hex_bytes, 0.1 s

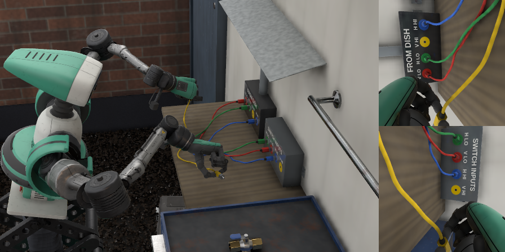R 84 1022 1376, 41 69 -60, 82 1 57, 4, tips 18 33 106, 18 59 108, 7 45 62, -10 43 56, -22 42 51. L 0 1023 1877, 18 68 71, -96 -3 28, 4, tips 18 -33 106, 18 -60 108, 7 -45 62, -10 -43 56, -22 -42 51. Base. Camera 2020, 0 52 85, 100 1 0

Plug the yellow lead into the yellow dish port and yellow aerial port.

7B18C98147018126F6FFF7FD80D8008007F27F48008008008008008008008008007E17157D18E57EC916FFF8007F37F37FE80E7F2800800800800800800800800800800800800
